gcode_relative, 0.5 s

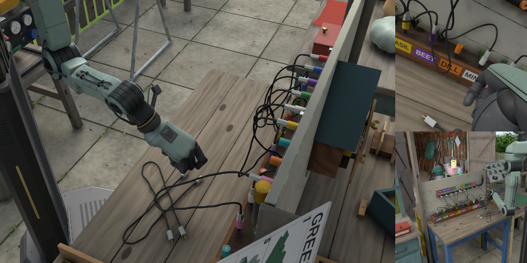R 365 -381 111, 15 12 -98, 66 -75 1, 26, tips 22 25 128, 22 88 130, 8 52 89, -13 49 79. Base. Camera 163 -1175 980, 21 70 -68, 96 -29 0

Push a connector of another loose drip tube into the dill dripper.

G91 G1 X17.3 Y10.1 Z-66.6 A1.1 B-2.0 C7.6 S26.8
